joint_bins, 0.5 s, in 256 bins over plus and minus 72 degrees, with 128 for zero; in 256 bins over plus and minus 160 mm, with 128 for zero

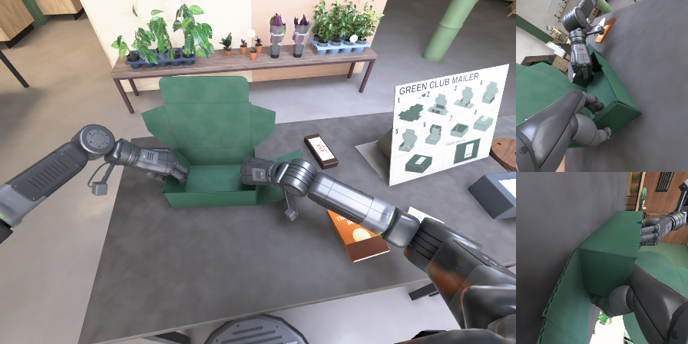R joints 37 33 -55 99 28 -38 -46, 556 -88 32, 78 -12 -61, 11 99 -6, 0, tips 17 38 124, 23 50 125, 5 49 124, -10 43 55, -22 42 51. L joints 63 40 -68 74 104 -60 -81, 545 159 52, 24 -9 -97, 11 99 -7, 24, tips 15 -32 125, 24 -72 125, 6 -71 126, -10 -40 66, -21 -39 59. Torso joints 290. Base. Head -10 48. Camera 90 -13 596, 63 -12 -77, -17 -98 1

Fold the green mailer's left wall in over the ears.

128 128 128 128 128 128 128 0 128 128 128 128 128 128 128 128 128 128 128 128 128 128 128 125 128 132 125 134 127 122 0 130 113 121 127 136 126 127 136 125 128 128 126 128 128 126 128 128 128 128 128 128
